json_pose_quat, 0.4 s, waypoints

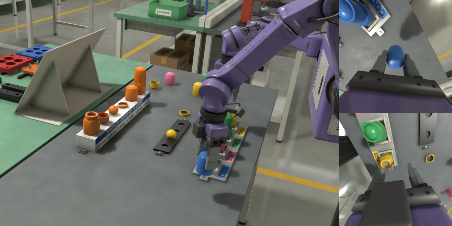R 422 -98 136, 0 1 -100, 99 -10 0, 66. L 410 337 115, 0 0 -100, -58 82 0, 46. Base. Camera 318 1276 682, 19 -88 -42, -96 -25 9
{"right": {"position": [0.422, -0.098, 0.136], "rotation": [0.003, -0.742, -0.670, -0.001], "gripper": 0.066}, "left": {"position": [0.410, 0.337, 0.115], "rotation": [0.001, -0.303, 0.953, 0.000], "gripper": 0.046}, "base": [0.000, 0.000, 0.000]}

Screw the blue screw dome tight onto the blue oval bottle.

{"right": {"position": [0.469, -0.256, 0.123], "rotation": [0.001, -0.742, -0.670, 0.001]}, "left": {"position": [0.411, 0.215, 0.175], "rotation": [-0.001, -0.447, 0.895, 0.001], "gripper": 0.038}}
